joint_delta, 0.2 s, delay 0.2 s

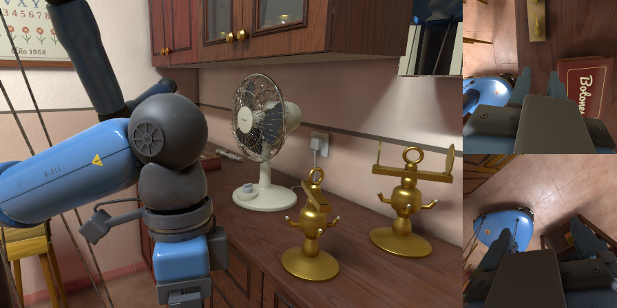R joints 24 -5 119 -2 -108 -26, 383 -355 114, 8 -7 -99, 3 -100 7, 94. L joints 63 17 94 -10 -100 38, 269 672 132, -6 24 -97, 97 24 0, 30. Torso joints 802. Base. Camera 392 -633 389, 12 96 -25, 99 -12 0

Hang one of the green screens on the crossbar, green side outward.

R500500500500500500500 L571604295469626540500 B500500500
